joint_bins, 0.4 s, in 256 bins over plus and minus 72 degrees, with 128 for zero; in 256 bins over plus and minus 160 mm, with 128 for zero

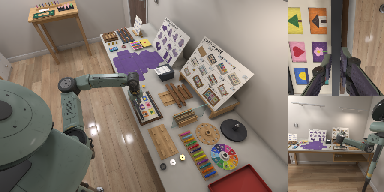R joints -50 103 85 113 -104 -89 -111, 669 -60 64, 0 0 -100, -73 68 0, 15. Torso joints 619. Base. Camera 140 -405 920, 56 30 -77, 43 -90 -4

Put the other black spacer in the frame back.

128 128 129 128 129 128 128 18 128 128 128 128
